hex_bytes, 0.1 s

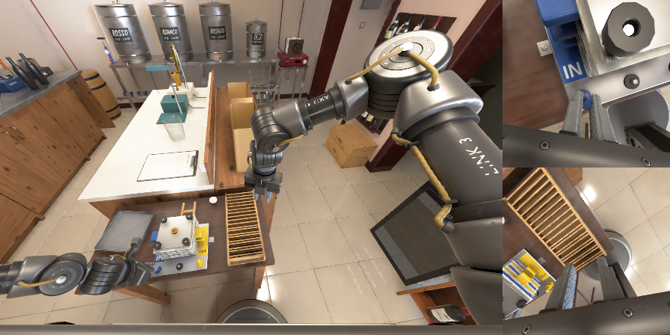R 38 495 334, 0 100 0, 97 0 -26, 30. L -377 727 174, 13 94 32, 93 0 -38, 11. Base. Head 0 46. Camera 1616, 0 72 70, 100 0 0

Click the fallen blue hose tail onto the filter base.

800800800800800800BAE7F87FF818800800800FFF800800800800800
